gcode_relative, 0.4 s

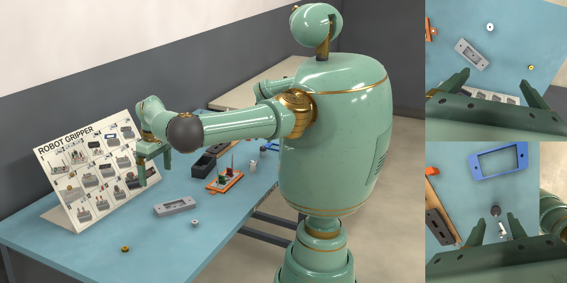R 355 -248 91, 0 -1 -100, -100 -2 0, 48. L 431 361 187, 1 0 -100, 0 100 0, 110. Base. Camera -373 1303 845, 49 -77 -41, -85 -53 -2

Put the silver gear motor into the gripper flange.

T1 G91 G1 X-0.4 Y-1.7 Z-2.5
T2 G91 G1 X-0.3 Y0.2 Z-0.9
